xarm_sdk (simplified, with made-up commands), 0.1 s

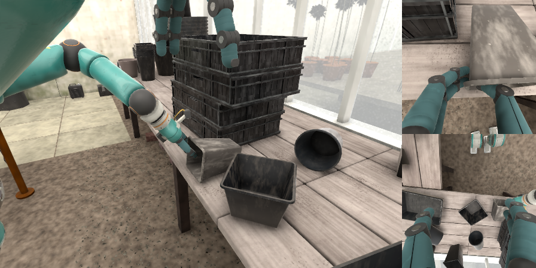R 464 -192 1122, 0 0 -100, 0 100 0, 126, tips 0 -75 146, 12 74 147, -12 74 147. L 627 90 770, 56 -13 -82, -23 -97 0, 0, tips 0 11 146, 12 -7 147, -12 -6 147. Camera 290 -465 1153, 50 75 -44, 82 -57 -2
right.set_servo_cartesian([464.1, -192.0, 1121.8, 180.0, 0.0, -180.0])
right.set_gripper_position(850)
right.move_thumb(0.0, -74.9, 145.6)
right.move_index(11.5, 73.6, 146.7)
right.move_middle(-11.5, 73.6, 146.7)
left.set_servo_cartesian([627.3, 90.5, 769.9, -179.9, -35.4, -13.2])
left.set_gripper_position(0)
left.move_thumb(0.0, 10.7, 145.5)
left.move_index(11.5, -6.5, 147.1)
left.move_middle(-11.5, -6.3, 147.0)

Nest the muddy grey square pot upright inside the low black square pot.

left.move_thumb(0.0, 5.5, 143.2)
left.move_index(11.5, -1.8, 145.2)
left.move_middle(-11.5, -1.6, 145.2)
